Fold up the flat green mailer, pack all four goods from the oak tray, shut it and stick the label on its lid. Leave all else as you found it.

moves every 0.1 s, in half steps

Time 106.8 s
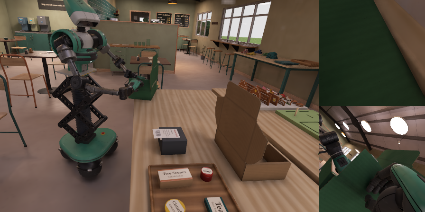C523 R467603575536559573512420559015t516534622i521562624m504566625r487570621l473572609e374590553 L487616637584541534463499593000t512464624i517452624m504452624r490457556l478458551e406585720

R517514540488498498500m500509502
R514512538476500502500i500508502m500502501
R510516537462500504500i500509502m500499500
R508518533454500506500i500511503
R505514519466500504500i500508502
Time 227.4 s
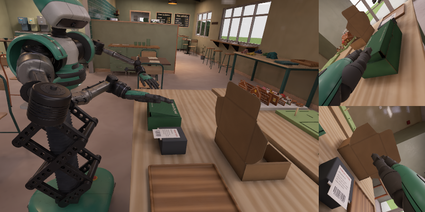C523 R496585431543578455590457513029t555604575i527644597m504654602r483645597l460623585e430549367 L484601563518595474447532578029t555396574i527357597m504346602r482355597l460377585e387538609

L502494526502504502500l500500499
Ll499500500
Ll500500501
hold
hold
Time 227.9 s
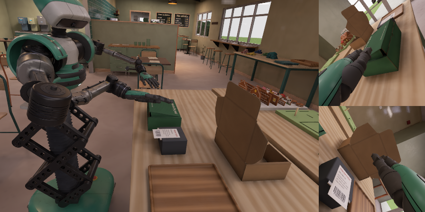C523 R496586431543578455590458513029t555604575i527644597m504654602r483645597l460623585e430549367 L484601564517595474447531579029t555396574i527356597m504346602r482355597l460377585e387538609

hold
R498498500 L498500500l500500499
Ll500500499
hold
hold
Rt502499500i499499501
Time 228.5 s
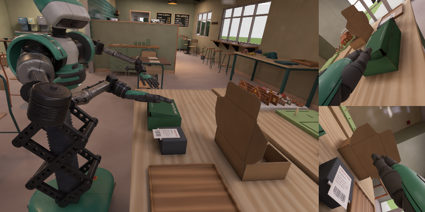C523 R496585431543578455590458513029t555604575i527643597m504654602r483645597l460623585e430549367 L484601564517595474447531579029t555396574i527356597m504346602r482355597l460377585e387538609

Rt518483510i499492510m501494506r500494507l500499501 Ll500500501
Rt522455528i498484516m501480515r502457523l501485511
Rt503426544i497469524m502469520r505412508l510443517
Rt461411541i498475517m502462516r507408469l517421489
Rt441424523m501472509r505441450l515437464 Ll500499499
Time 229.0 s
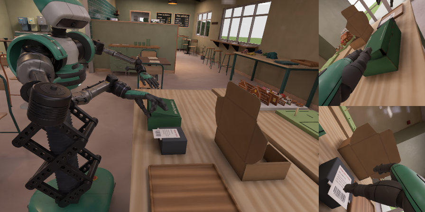C523 R496585431543578455590458513079t553520624i524614621m506616624r489547594l469550592e430549367 L484601564517595474447531579029t555396574i527356597m504346602r482355597l460377585e387538609

Rt453456506i500490504l513473460
Rt476479497
Rt491492498r500499494 Ll500499499
Rr500500496l501500497
Ri500498501
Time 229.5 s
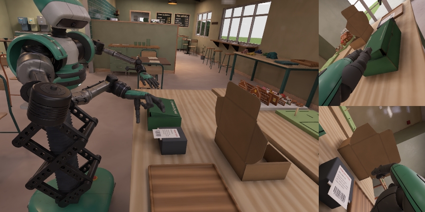C523 R496585431543578455590458513096t515488623i524606624m506607626r490540567l479539560e430549367 L484601564517595474447531579029t555396574i527356597m504346602r482355597l460376584e387538609

Rt515510503i500505499m500503499
Rt547538497i501518491m500515497r500500516l500499504
Rt559568480i502532479m499527492r497527548l496507529
Rt540587460i502530477m498537482r493579546l487539544
Rt498582454i501518485r493598516l478575525
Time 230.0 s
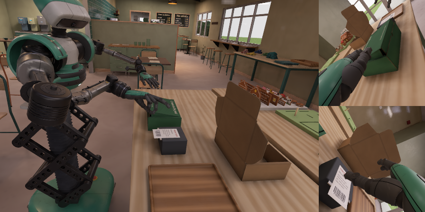C523 R496585431543578455590458513058t581566596i526638603m505641613r485588621l469557600e430549367 L484601564517595474447531579029t555396574i527356597m504346602r482355597l460376584e387538609

Rr496575487l481572500
Ri501504496m500508493l495544485
Rt489507497i501503496m500506494r500510491l501513491
R498502502502496502500r500506494l502507493
R499518504506478509500t497501500i500502497
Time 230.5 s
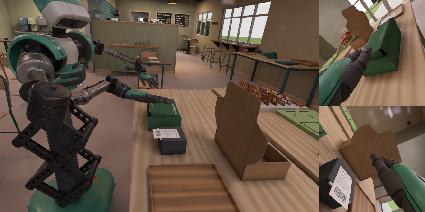C523 R496586431544579457590458515029t556603575i527642599m505653602r483644599l460620588e430549367 L484601564517595474447531579029t555396574i527356597m504346602r482355597l460376584e387538609

R499534508510460514500i500501498
R499542508515450518500t500501500i500502497
R500542510515446520500
R502544510515444520500i500503497
R502544510515444520500t501500500
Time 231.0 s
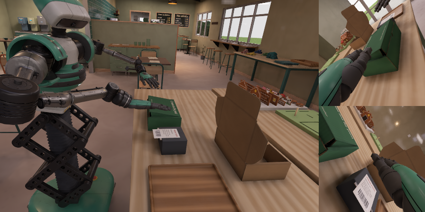C523 R496598435542590487581470551029t556604575i527643598m505654602r483645598l460622585e415543358 L484601564517595474447531579029t555396574i527356597m504346602r482355597l460376584e387538609

R502544510515446520500t500500499i500503497
R502542510515448520500t499500500i500502497 L500502498
R503534508515458516500t497501500e506488501 L503516495502498500500
R505522505512468510500t494502500e515484504 L505532493504496499500
R505518505510474509500t498501500i500501498e519490507 L505540493504494497500
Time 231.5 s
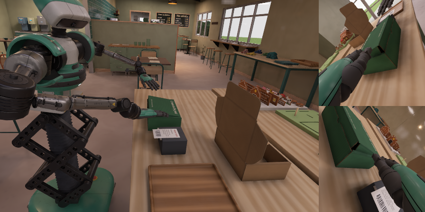C523 R496607438529595511560473575028t553605574i526643598m505654602r483645598l460622585e413540357 L485605563518595476445530578029t555396574i527356597m504346602r482355597l460376584e388540609

R503520504508476509500t502499500i500501498 L505542491504494497500
R502524510508474509500t503499500i500501498 L503538483504496497500
R503530520508472509500e529522516 L504532475504496497500e501532496
R501530528508472509500 L503524469504498497500
R496524535505482505500 L503518467
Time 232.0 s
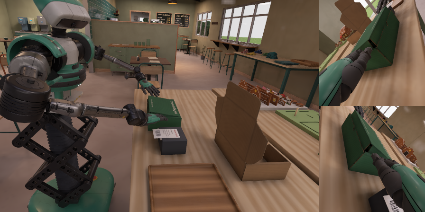C523 R496614443518596523544472585028t555604574i526641600m505654602r483645598l460622585e420543360 L486614557521596479444529577029t555396574i527356597m504346602r482355597l460376584e388547608

R494514539504492499500 L503510467500500498500
R493506534 L502504473
R496502523 L501500482
R498498514i502503497 L500498488
L499500492
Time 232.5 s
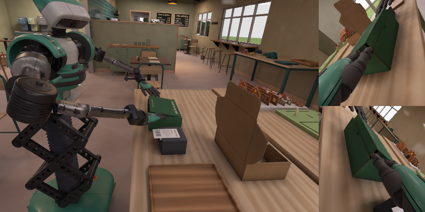C523 R496615449518595524543470585027t555604574i524640601m502652603r483645598l460622585e423545362 L487614553522595479443530576028t555396574i523359599m503347603r482355597l460376584e389550607

Ri504504495m503501499 Li504498498
R497500507i505504495m504502498 Li505497497
hold
Ri506503495m505502498 Li506497496m502499499
Ri506503495m505502498 Li507497497
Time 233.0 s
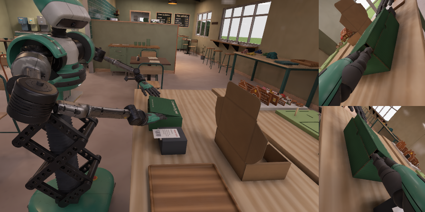C523 R496616449518595525544470585027t555604574i524641599m502653603r483645598l460622585e423545362 L487615553522595478443531576028t555396574i524358599m504347603r482355597l460376584e389550607

R499494506496496501500i507505493m505502497 L499496496i507497496
R499488506497496505500i506506493m505501498 L499490496503502506500i508496495m501499498
R501478506497496507500i506505493m505501498 L499480496504502510500i507497496
R501472506496496511500m505502498 L501474496502504512500i507496495
R501464506496496513500i505505494m504502498 L502468498502504514500i507497495m500499500
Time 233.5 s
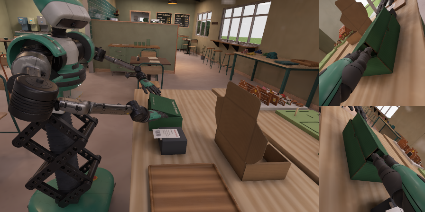C523 R496611449512596524546473585029t555604574i527643596m505653602r483645598l460622585e424543362 L487610553516596478441527576029t555396574i526357597m505346601r482355597l460376584e390550607

R503458508496496515500i505506492 L504460497501502516500i507497495
R505454507496496515500i505506493m503502497 L506456497501502516500i507497495m500501501
R508454509497496517500m501501498e520478509 L510456498501504518500i506498497m500499499
R511456506495496517500i504502497m499500499 L512458498501504518500i504498497m500501500
R515456506495496517500m497499501 L516458499501502518500
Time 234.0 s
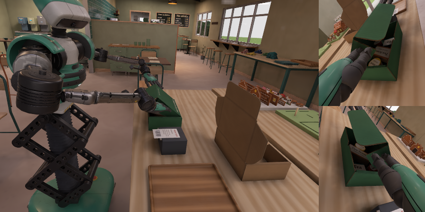C523 R498600449498597522548481586032t555604574i528647591m507654600r483645598l460622585e427539364 L489600553502597477438519576030t555396574i531355594m505347602r482355597l460376584e395552606

R515458506497498517500i503500499m497499502 L516460499501502516500m500501501
R517462505496498515500i503500500 L518462501499500516500i501498498
R517468503496498513500i502500501 L516468501498500514500i500500501
R515472504498498512500 L516472501500502512500i500499499
R511482502497498509500i501500501 L510482500501502508500i499500500
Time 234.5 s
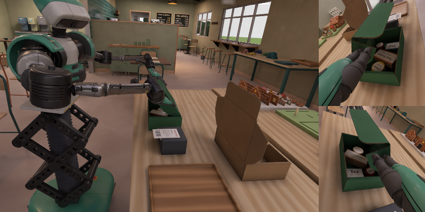C523 R502592450486597522550488586030t555604574i528646594m505653602r483645598l460622585e433537367 L493592553490597476437512577030t555396574i531355595m504347602r482355597l460376584e403555603

Ri501498503 L504490499i499499499
R499496496 L499496504500500502500i498500501
R500498486i501499501 L498498514i497500500
R503498469 L497500531i497501500
R504500453i500500499 L496500547i497500500
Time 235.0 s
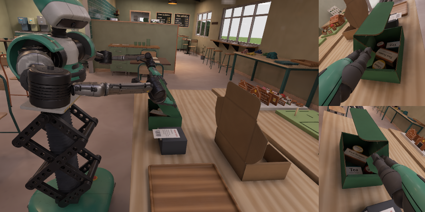C523 R503591446485597521549489586030t555604574i529644596m504653602r483645598l460622585e433537367 L493591557489597476437512576029t555396574i527356596m504347602r482355597l460376584e403555603

R505500455i499499501 L495500545i499500500
R502500473i498499501 L496500525
hold
Ri499500500
hold
L500498500t504502501i500502502
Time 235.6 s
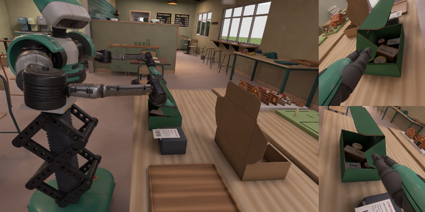C523 R503592441485597520549489586029t555604574i527643597m504653602r483645598l460622585e430537365 L492591562489597477437511576029t555396574i526356596m504347602r482355597l460376584e402554604

Lt519519512i499510511m500506506r501502502
Lt522547530i497520518m500517514r502510510l502503504
Lt500576544i496528521m499530518r503518516l505508509
Lt457590540i496526517m499539516r504525517l509515515
Lt446572522m500529509r504525514l509516514
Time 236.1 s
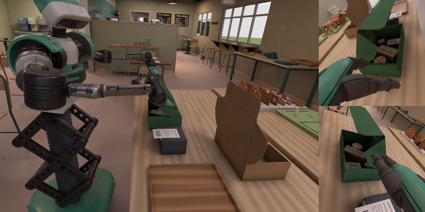C523 R503592441485597520549489586029t555604574i527643597m504653602r483645598l460622585e430537365 L492591562489597477437511577082t551482624i522387621m504384623r486378615l467386595e402554604

Lt455543505i499510505m500516504r502518508l506511509
Lt478519497r501511504l503506504
Lt489508497
L498500498500498498500t495496500i500504501m500503500r500505501l501502501
L484504490496490487500t497489501i500508501m500509500r500509501l501504502
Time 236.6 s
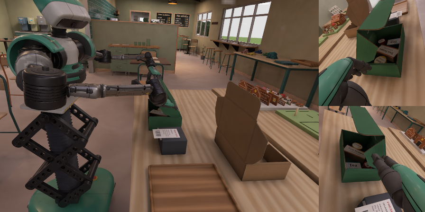C523 R503592441485597520549489586029t555604574i527643597m504653602r483645598l460622585e430537365 L492591562491597476436513576096t516508624i521396625m504395625r487394621l472400604e402554604

L470508481491480473500t499483501i500512501m500512500r500513500l500507504
L459510472491474467500t500486500i500513500m500512500r500512500l500510504
L460508468490474465500t500488500i500512500m500512500r500511500l500511503
Re500500500 L467508473491476471500i500512500m500512500r500512500l500509502e462382504
L477510484494478479500t500493500i500506500m500512500r500512500l500506500
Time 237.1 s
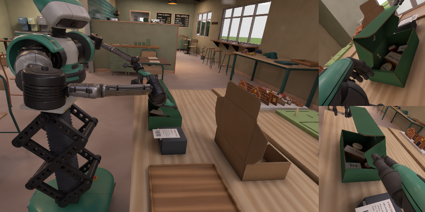C523 R503592441485597520549489586029t555604574i527643597m504653602r483645598l460622585e430537365 L484593555522593470428536559059t515489624i521416625m504415625r488414622l472415610e385528609

L482508487495482481500t500496500i500505500m500505500r500505500l500504500
L482510487495484483500t500499500i500501500m500500499r500504500
L486506486496488487500t500492500i500505500m500501500
L489504484498490490500t500499500i500503500m500503500
L489506484499492492500t500493499i500504500
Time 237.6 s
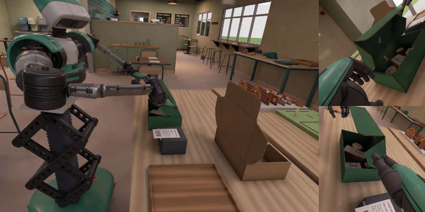C523 R503592441485597520549489586029t555604574i527643597m504653602r483645598l460622585e430537365 L481595551538588471427547549047t515483624i521421625m504420625r488420622l472418609e378528609

L490506486499492492500t500503500i500499500
L490504486499490492500i500499500
L492508477499488492500i500499500
L496514450499480492500
L501518423499474494500e549522504
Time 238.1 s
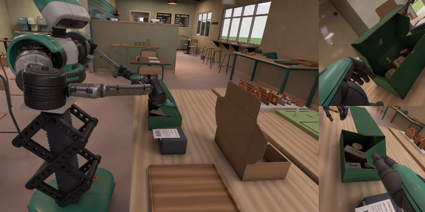C523 R503592441485597520549489586029t555604574i527643597m504653602r483645598l460622585e430537365 L480597543547585476424553538049t515485624i521421625m504421625r488420622l472418609e374538608

L507518410500470500500e600498506
L511520407501470504500e633494498
L513520409503470506500
L513516417503474506500
L508508450502484502500
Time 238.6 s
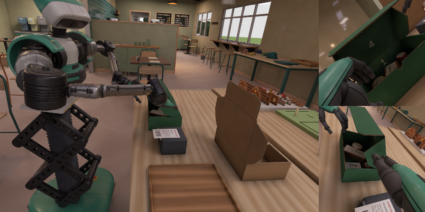C523 R503592441485597520549489586029t555604574i527643597m504653602r483645598l460622585e430537365 L483602521549587488415550519049t515485624i521421625m504421625r488420622l472418609e407538605

L501504484
hold
hold
hold
hold
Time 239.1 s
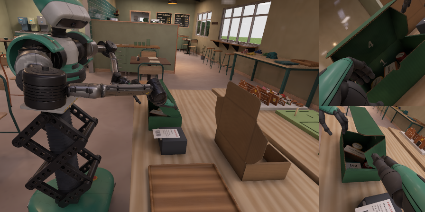C523 R503592441485597520549489586029t555604574i527643597m504653602r483645598l460622585e430537365 L483603521549586489416550518049t515485624i521421625m504421625r488420622l472418609e411539604

B495500500
L500498500 B484500500
B474499500
B474499500
B484500500
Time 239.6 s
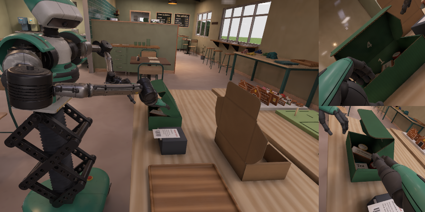C523 R492591440486597520549489586029t555604574i527643597m504653602r483645598l460622585e422537365 L472602520550586489416551518049t515485624i521421625m504421625r488420622l472418609e402539603

hold
hold
hold
hold
hold
